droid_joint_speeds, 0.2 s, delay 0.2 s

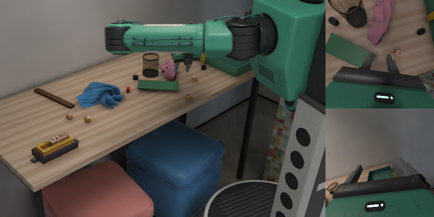R joints 12 -9 8 126 25 -57 162, 635 -205 995, 96 27 -7, 26 -96 -14, 110. L joints 80 52 -101 126 -129 70 72, 513 189 821, 38 -8 -92, -19 -98 0, 42. Torso joints 584. Base. Camera -898 1063 1648, 74 -41 -53, -47 -88 4

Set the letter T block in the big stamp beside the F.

[-0.01, 0.00, 0.00, 0.00, 0.00, 0.01, 0.00, 0.00, 0.00, -0.27, -0.06, -0.15, 0.00, -0.11, -0.17, 0.62, 0.002, 0.000, 0.000, 0.00]
